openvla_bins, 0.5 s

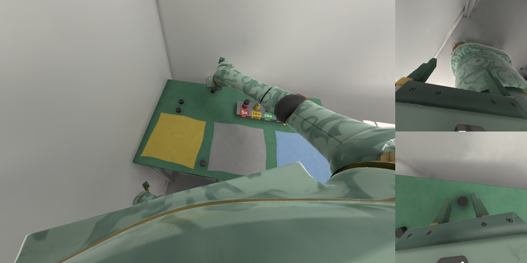R 92 -259 752, -9 -10 99, 99 -14 8, 46. L -204 380 695, -1 48 88, 97 -21 12, 110. Base. Camera 1351, 0 -48 -88

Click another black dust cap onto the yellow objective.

129 137 145 130 128 128 106 128 128 128 128 128 128 255 128 128 128
